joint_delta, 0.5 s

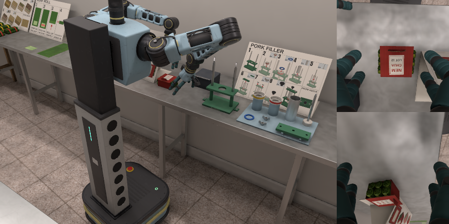R joints 117 44 -146 127 89 -25 -99, 366 -106 847, 6 42 -91, -99 15 0, 112, tips 19 -66 131, 19 66 131, -19 66 131, -19 -66 131. L joints 94 25 -99 100 105 -83 -6, 392 34 930, -21 -3 -98, -18 98 0, 89, tips 19 53 131, 19 -53 131, -19 -53 131, -19 53 131. Torso joints 684. Base. Camera -738 -1045 1639, 61 57 -55, 69 -73 0

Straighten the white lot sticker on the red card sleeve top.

done
